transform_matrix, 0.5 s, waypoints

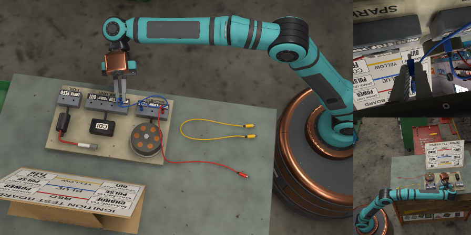R 836 448 96, -43 79 -44, -88 -47 0, 10. Base. Camera 414 952 1436, 15 -36 -92, -90 -43 1
matrix: 0.204 -0.880 -0.428 0.836 -0.385 -0.474 0.792 0.448 -0.900 0.003 -0.436 0.096; gripper: 0.010
base: 0.000 0.000 0.000

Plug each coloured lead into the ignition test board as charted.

matrix: 0.211 -0.880 -0.425 0.835 -0.385 -0.474 0.792 0.450 -0.898 -0.003 -0.439 0.083; gripper: 0.000
